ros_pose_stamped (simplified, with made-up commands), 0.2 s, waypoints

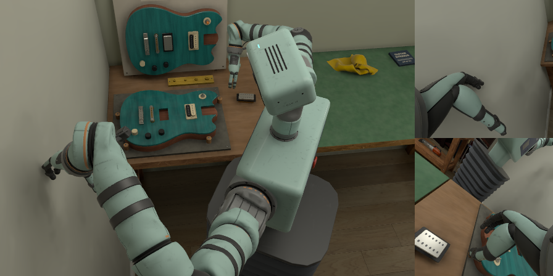R 295 -535 117, 0 1 -100, -21 98 1, 45, tips 13 11 104, 18 68 106, 3 68 105. L 347 342 544, 0 0 -100, -100 0 0, 81, tips 13 10 103, 18 -89 104, 4 -90 105. Base. Camera -67 665 1223, 24 -60 -76, -92 -39 2
right_pose: {position: {x: 0.2946, y: -0.5350, z: 0.1165}, orientation: {x: -0.104, y: 0.995, z: 0.004, w: 0.001}}
right_gripper: {position: 0.0449}
right_thumb: {thumb_x: 0.0125, thumb_y: 0.0107, thumb_z: 0.1040}
right_index: {index_x: 0.0183, index_y: 0.0683, index_z: 0.1057}
right_middle: {middle_x: 0.0031, middle_y: 0.0680, middle_z: 0.1050}
left_pose: {position: {x: 0.3468, y: 0.3424, z: 0.5441}, orientation: {x: 0.707, y: -0.708, z: 0.001, w: 0.001}}
left_gripper: {position: 0.0806}
left_thumb: {thumb_x: 0.0127, thumb_y: 0.0103, thumb_z: 0.1033}
left_index: {index_x: 0.0178, index_y: -0.0891, index_z: 0.1043}
left_middle: {middle_x: 0.0037, middle_y: -0.0896, middle_z: 0.1055}
base: {forward: 0.0000, left: 0.0000, turn_left: 0.000}

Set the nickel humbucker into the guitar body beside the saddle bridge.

right_pose: {position: {x: 0.2444, y: -0.5780, z: 0.0749}, orientation: {x: -0.156, y: 0.988, z: 0.001, w: -0.003}}
right_gripper: {position: 0.0454}
right_thumb: {thumb_x: 0.0126, thumb_y: 0.0108, thumb_z: 0.1041}
right_index: {index_x: 0.0183, index_y: 0.0685, index_z: 0.1057}
right_middle: {middle_x: 0.0032, middle_y: 0.0678, middle_z: 0.1051}
left_pose: {position: {x: 0.3471, y: 0.3425, z: 0.5440}, orientation: {x: 0.707, y: -0.707, z: 0.000, w: 0.000}}
left_middle: {middle_x: 0.0034, middle_y: -0.0896, middle_z: 0.1052}
base: {forward: 0.0002, left: 0.0000, turn_left: -0.001}
